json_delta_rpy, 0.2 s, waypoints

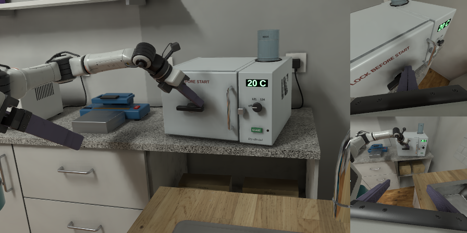R 339 -33 272, 24 79 -56, 92 -36 -12, 128. L 530 613 150, 56 46 -69, 64 -77 1, 0. Camera 652 -550 445, -17 95 -28, 99 15 -7

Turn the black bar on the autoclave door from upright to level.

{"right": {"position": {"x": 0.6, "y": 1.1, "z": -0.1}, "rotation": {"roll": -0.1, "pitch": 0.0, "yaw": 0.0}}, "left": {"position": {"x": -1.2, "y": 1.0, "z": -8.0}, "rotation": {"roll": -0.5, "pitch": 0.7, "yaw": 0.0}, "grip": 0.04}}
